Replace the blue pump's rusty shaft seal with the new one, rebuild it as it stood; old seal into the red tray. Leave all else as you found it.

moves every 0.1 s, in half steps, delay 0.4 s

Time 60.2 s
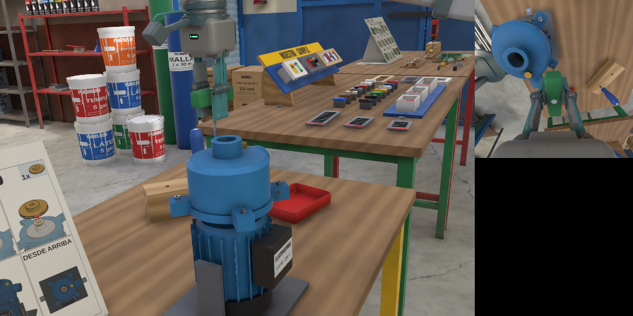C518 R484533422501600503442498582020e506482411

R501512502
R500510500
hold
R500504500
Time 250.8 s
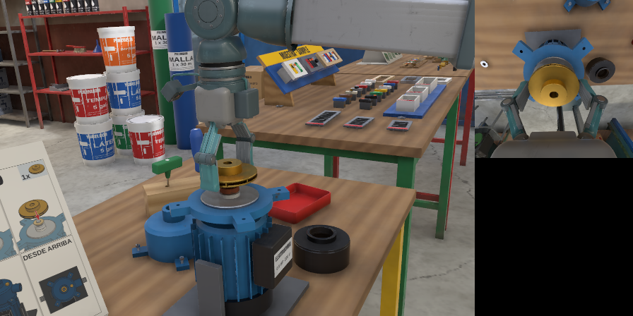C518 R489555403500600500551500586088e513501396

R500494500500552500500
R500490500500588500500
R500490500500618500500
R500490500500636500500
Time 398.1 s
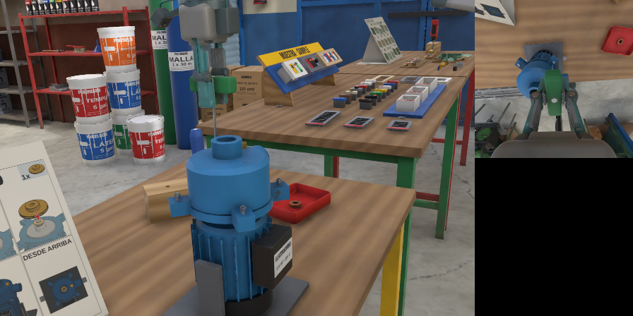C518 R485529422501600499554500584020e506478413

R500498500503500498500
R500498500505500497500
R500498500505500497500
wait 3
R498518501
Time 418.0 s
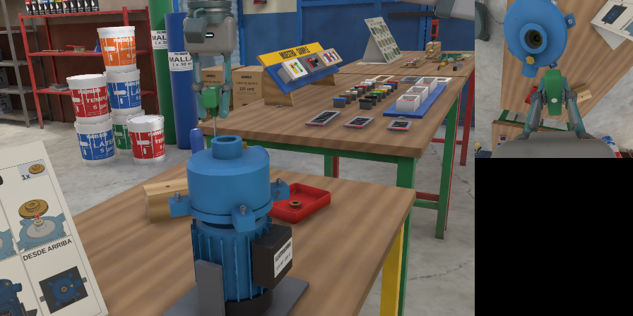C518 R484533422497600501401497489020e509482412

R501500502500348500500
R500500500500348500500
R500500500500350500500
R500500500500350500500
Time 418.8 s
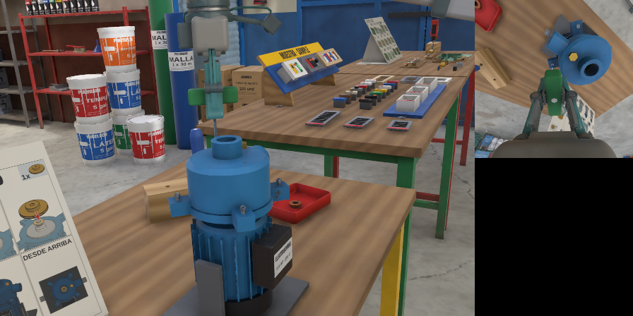C518 R485533422500600496530497405020e507481414

R501500502500350500500
R498500501500348500500
R498502501500348500500
R498502501500352500500
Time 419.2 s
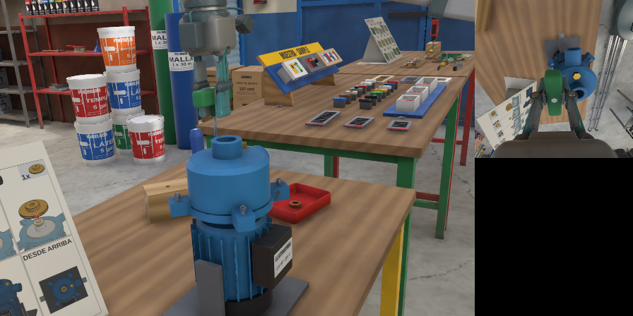C518 R485533422503600498593497462020e506481414

R500504500500370500500
R499504498500394500500
R499510498500432500500
R500514500500464500500
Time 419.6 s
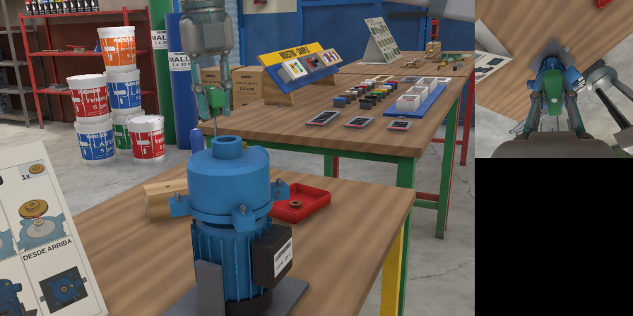C518 R485533422504600501588497548020e505482413

R500512500
hold
hold
hold
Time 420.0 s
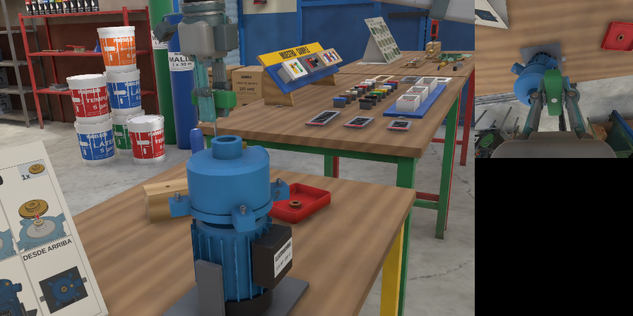C518 R484535422503600502556496583020e506483412

R500504500500536500500
R500504500500572500500
R500504500500610500500
R501504502500632500500
R503504501500646500500
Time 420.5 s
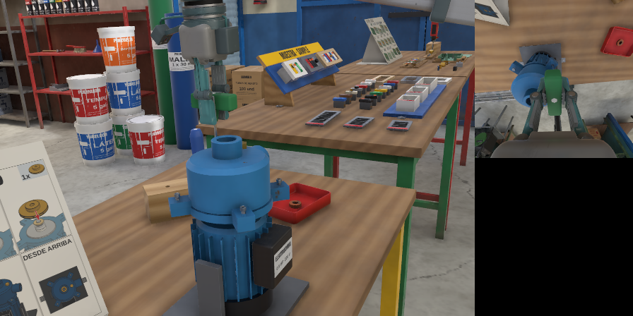C518 R484535422503600502555497584020e506483412

R502504499500650500500
R502504499500652500500
R500504500499652498500
R500504500497654499500
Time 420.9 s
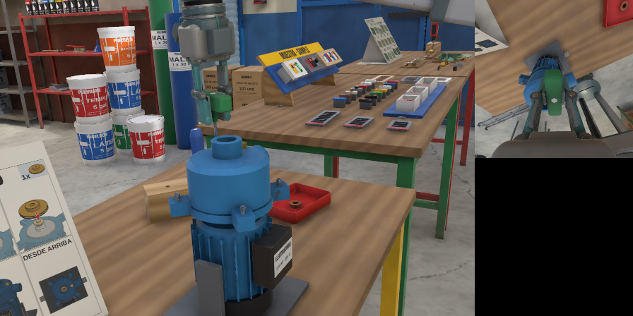C518 R485535422503600500593497536020e505483413

R500504500497654499500
R501504497500654500500
R501504497500652500500
R499504498500652500500
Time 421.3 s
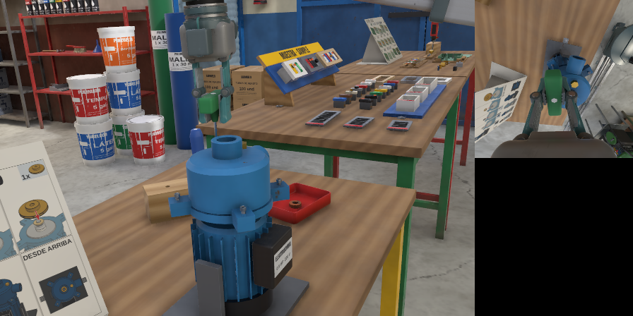C518 R485535422502600498587497451020e506483414

R499504498500652500500
R499504498497652499500
R499504498498652501500
R497504499498654501500
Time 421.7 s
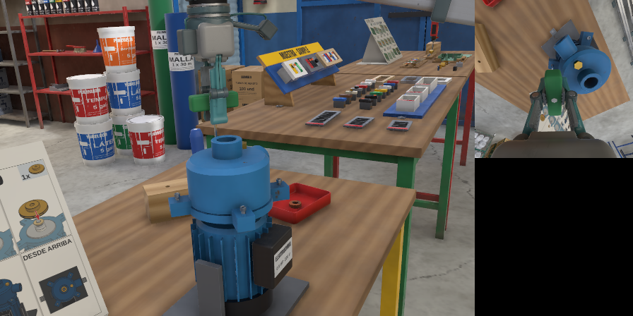C518 R485535422499600497517497402020e508483414

R497504499500654500500
R497504499499654498500
R498504501500652500500
R498504501498652501500
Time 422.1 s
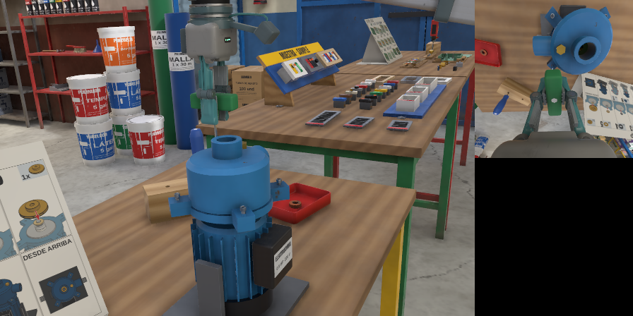C518 R485535422497600499435497424020e509484413

R498504501498652501500
R498504501500652500500
R500504500500654500500
R500504500500654500500
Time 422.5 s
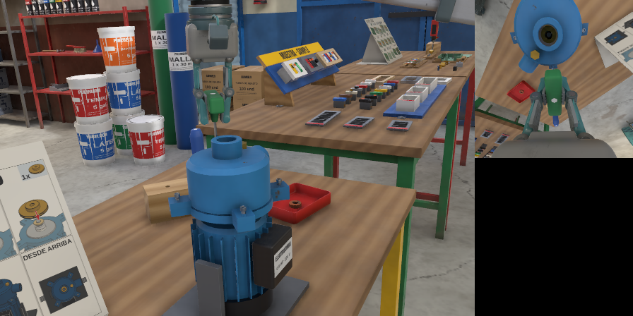C518 R484535422497600502400497502020e509484411

R501504502500650500500
R501504502500638500500
R500502500500618500500
R500494500500580500500
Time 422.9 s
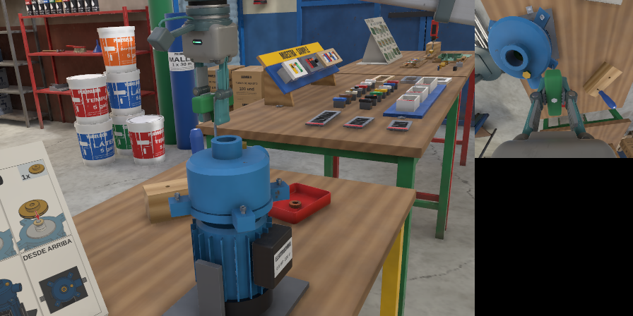C518 R484535422499600503438497579020e507484411

R500484500500536500500
R500482500500476500500
R500486500500426500500
R499496498500388500500
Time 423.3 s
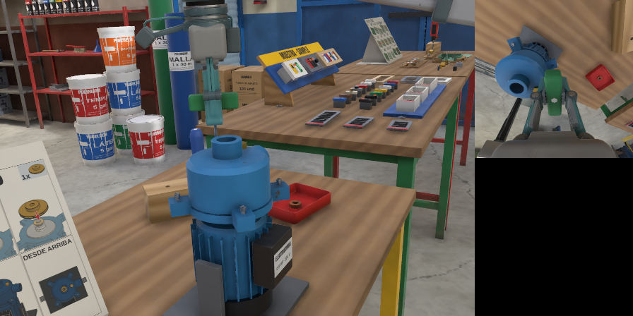C518 R484535422501600503510497599020e506483411

R499500498500366500500
R501498497500356500500
R502498499500352500500
R500500500500350500500
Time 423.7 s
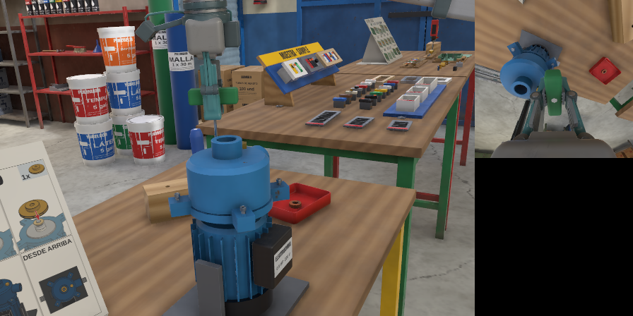C518 R484533422501600503493497600020e507482411

R500500500500350500500
R502500499500350500500
R502500499500350500500
R502500499500348500500
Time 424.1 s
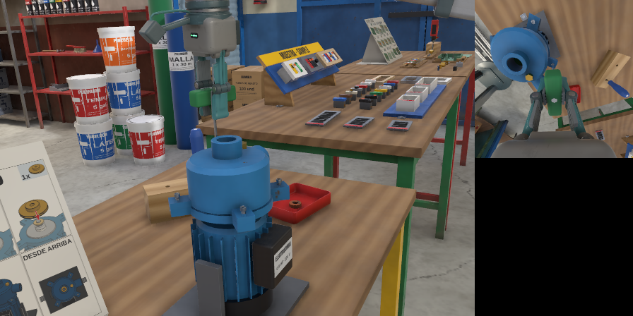C518 R484533422498600503422497562020e508482411

R501500502500348500500
R501500502500350500500
R501500502500350500500
R500500500500350500500
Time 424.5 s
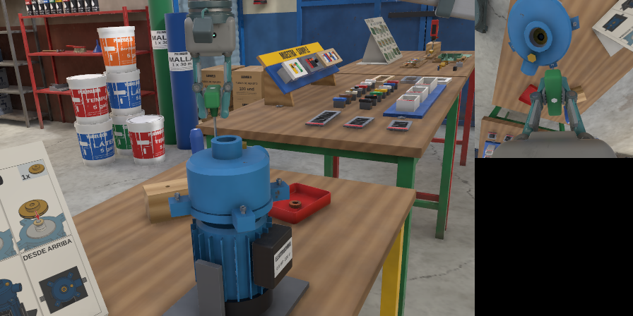C518 R484533422497600500402497479020e509482412

R500500500500350500500
R500500500500350500500
R501500502500350500500
R501498502500348500500
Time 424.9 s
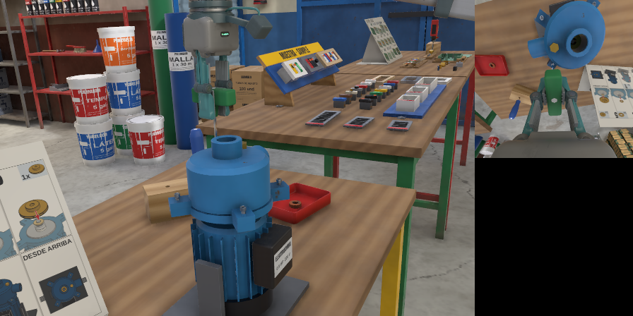C518 R485533422497600498455497411020e509482414

R500498500500348500500
R500498500500348500500
R500500500500350500500
R500500500500350500500
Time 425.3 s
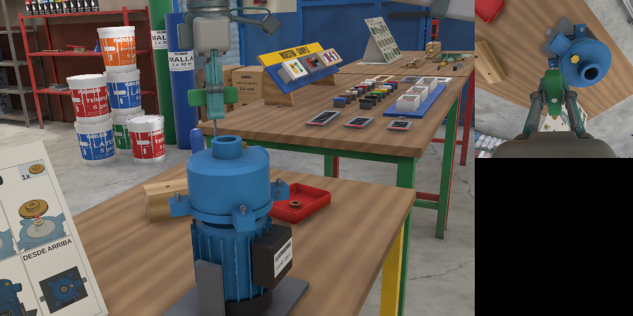C518 R485533422500600496540497408020e507482415

R498500501500350500500
R498502501500350500500
R498504501500352500500
R500504500500368500500
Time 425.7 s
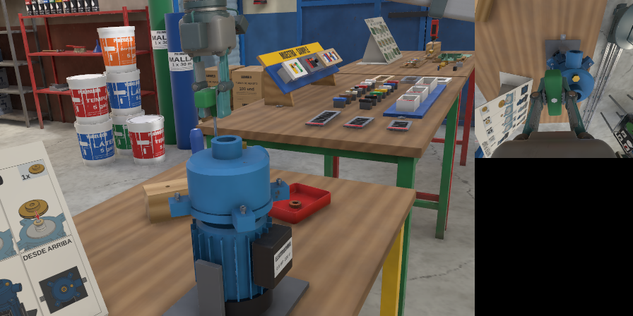C518 R485533422503600498596497473020e506482414

R500504500500392500500
R500508500500432500500
R500514500500466500500
hold
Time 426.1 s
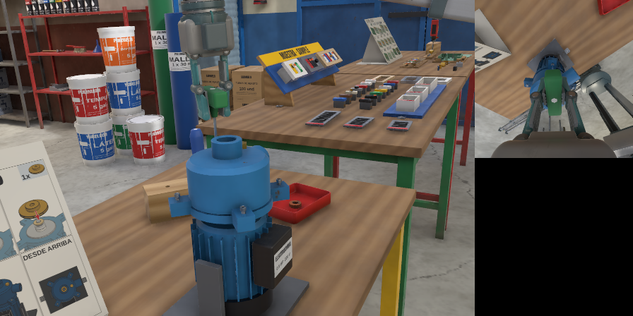C518 R484534422504600501583497556020e505482412

R500508500
hold
R500504500500500500500
hold
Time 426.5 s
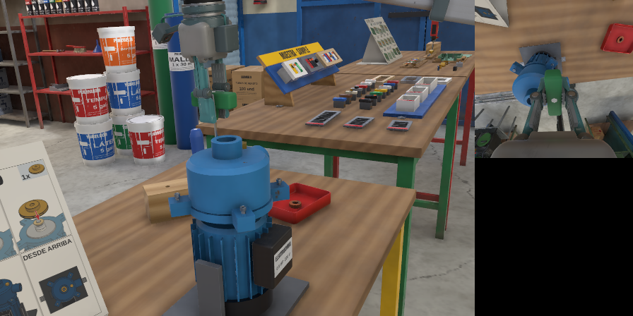C518 R484535422503600502555497583020e506483412

hold
R500504500500534500500
R500504500500572500500
R500504500500610500500
R500504500500632500500
R500504500500644500500
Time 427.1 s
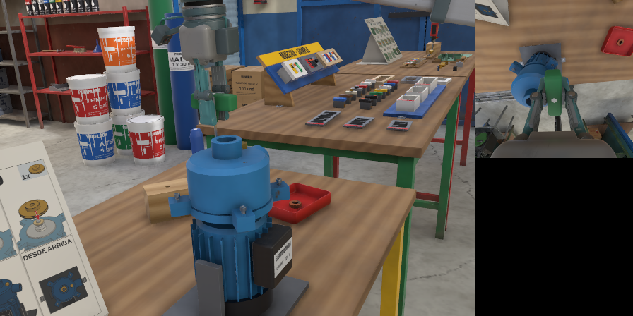C518 R484535422503600502555497583020e506484412

R502504499500650500500
R502504499500652500500
R502504499500652500500
R500504500498652501500
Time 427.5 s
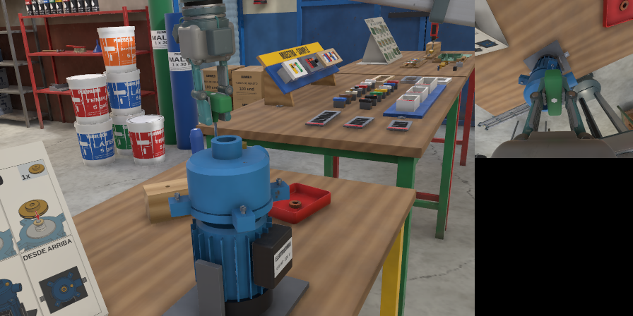C518 R485535422503600500593497536020e505484413

R500504500498654501500
R500504500497654499500
R499504498499652498500
R499504498499652498500
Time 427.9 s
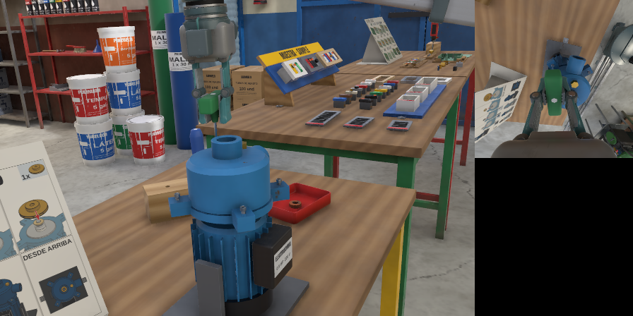C518 R485535422502600498587497451020e506484414

R499504498500652500500
R499504498500654500500
R499504498500652500500
R499504498500652500500
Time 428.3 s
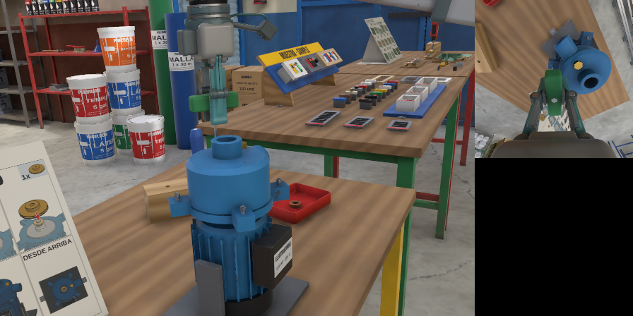C518 R485535422499600497518497402020e508484414

R500504500498652501500
R500504500498654501500
R498504501498654501500
R498504501499652498500
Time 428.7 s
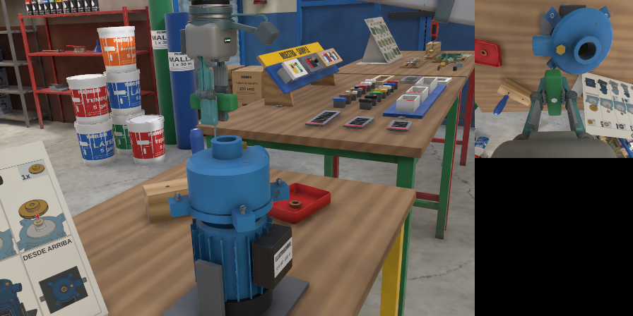C518 R485536422497600499435497424020e509484413

R498504501499652498500
R498504501500652500500
R500504500500652500500
R500504500500652500500
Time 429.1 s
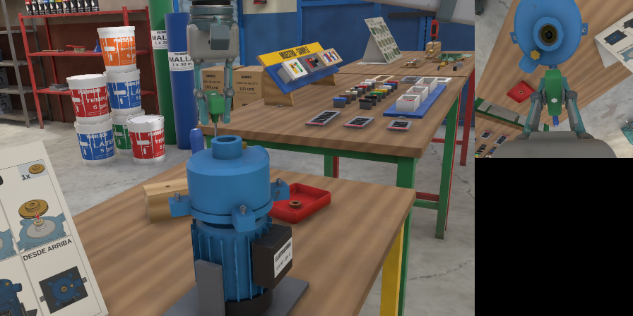C518 R485536422497600502400496502020e509484411

R500504500500650500500
R500504500500638500500
R500502500500618500500
R500494500500580500500
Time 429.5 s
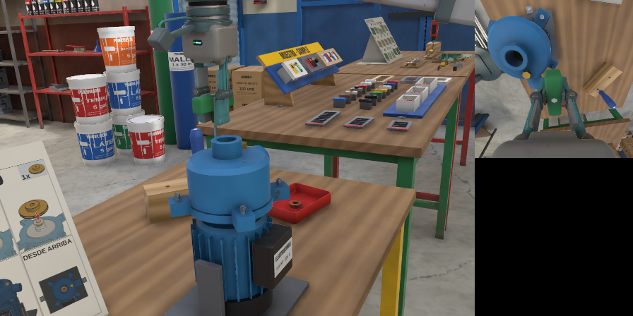C518 R484536422499600504438497578020e507484411

R500484500500536500500
R500484500500478500500
R500488500500426500500
R500496500500388500500
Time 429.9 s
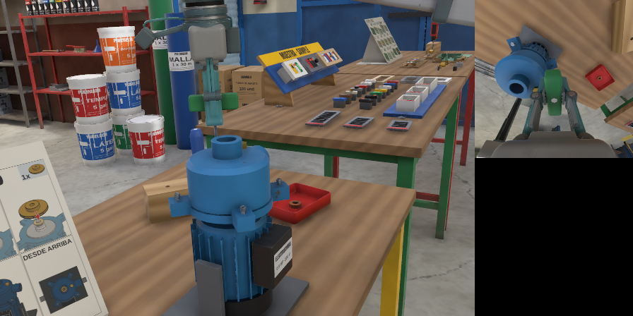C518 R484536422502600503509497600020e506484411

R499498498500366500500
R501498497500356500500
R502500499500350500500
R500500500500350500500
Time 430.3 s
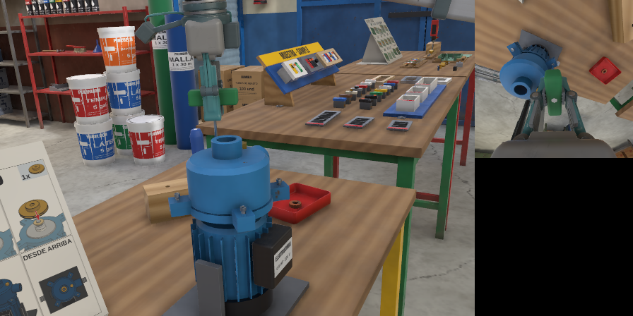C518 R484534422501600503493497600020e507482411

R500500500500350500500
R502500499500350500500
R502500499500350500500
R502500499500350500500
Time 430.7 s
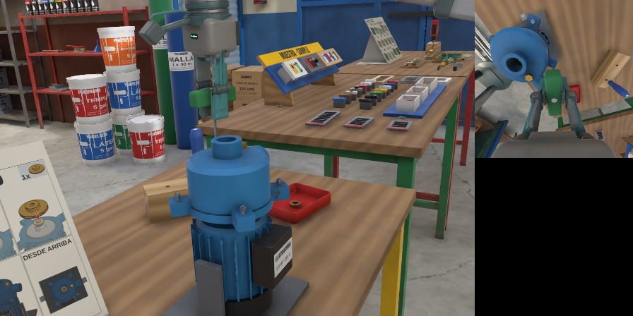C518 R484533422498600503421497562020e508482411

R500500500500350500500
R501500502500350500500
R501500502500348500500
R503498501500348500500
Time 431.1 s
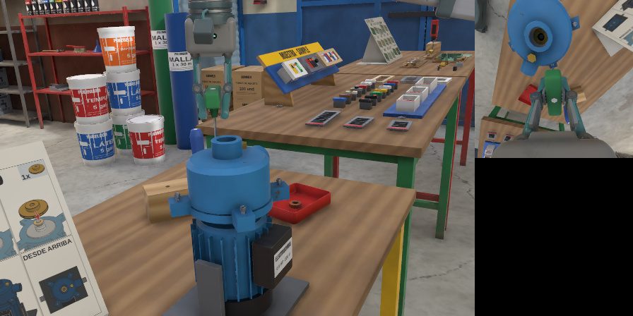C518 R485533422496600501402497479020e509482412

R500498500500350500500
R500498500500350500500
R500500500502350499500
R501500502502350499500
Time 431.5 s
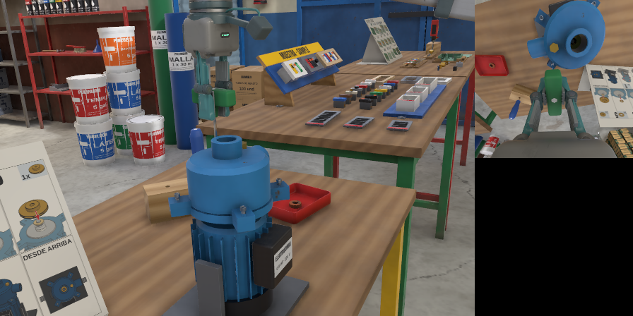C518 R485534422497600498455497411020e509482414

R500500500500350500500
R498500501500348500500
R498500501500348500500
R499500503500350500500
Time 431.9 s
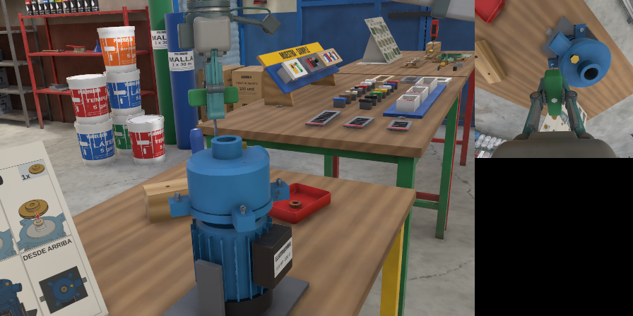C518 R485533422500600497540497408020e507482414

R501500502500350500500
R500502500500350500500
R500502500500352500500
R500504500500368500500
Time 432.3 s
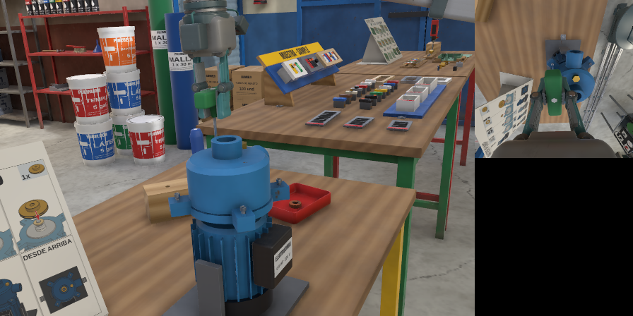C518 R485533422503600498596497473020e505482414

R500504500500392500500
R499510498500432500500
R499514498500466500500
hold
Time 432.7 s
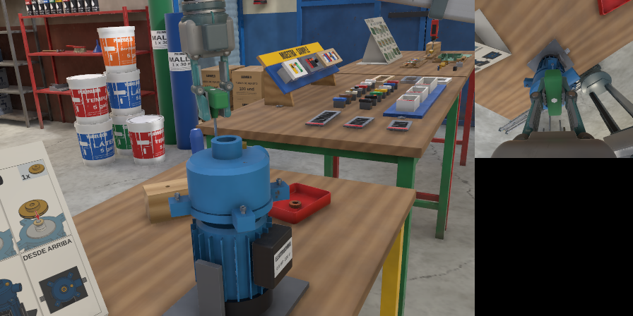C518 R485534422503600501583497556020e505482412

hold
R500504500
hold
hold
